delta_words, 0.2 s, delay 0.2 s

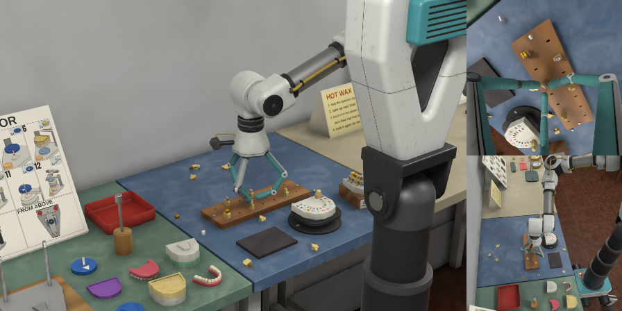R 34 850 1558, 0 100 1, 39 -1 92, 18, tips 0 -15 168, 13 8 167, -13 8 167. Base. Camera 869, 0 42 91, 100 1 0

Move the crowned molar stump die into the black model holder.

R up 17 tipaway 0 close 1t500500500i500500500m500500500 B500500500
